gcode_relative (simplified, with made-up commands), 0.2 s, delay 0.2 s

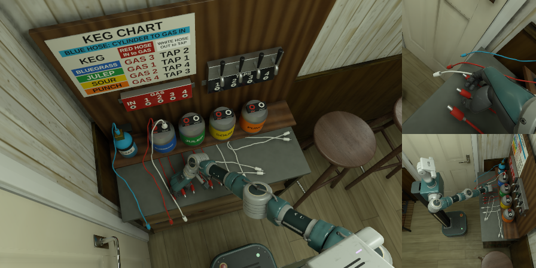R 504 227 774, -12 -1 -99, -16 99 1, 25, tips 16 27 124, 24 67 125, 6 66 124, -10 40 66, -21 39 59. Base. Camera 188 232 2057, 41 -12 -91, -29 -96 0

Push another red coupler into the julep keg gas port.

G91 G1 X-0.6 Y-0.4 Z-0.3 A0.0 B0.0 C0.0 S14.9
M100 (thumb) -0.6 1.1 0.1
M100 (index) 0.0 -2.9 0.1
M100 (middle) -0.1 -1.5 0.1
